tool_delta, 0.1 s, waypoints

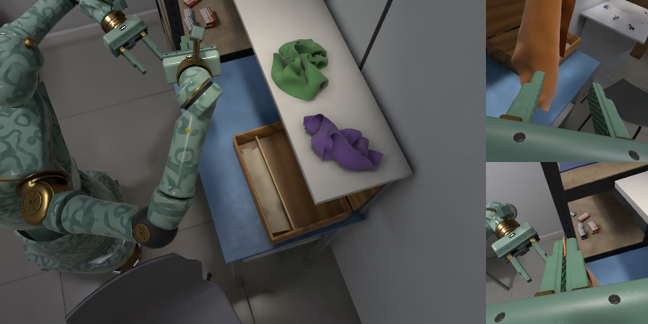R -123 702 589, -20 37 91, 98 1 21, 2. L -244 866 659, 68 31 -67, -70 0 -71, 51. Base. Camera 1144, 0 92 40, 100 0 0

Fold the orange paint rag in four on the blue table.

R500500500500500501499 L500499500 B500500500
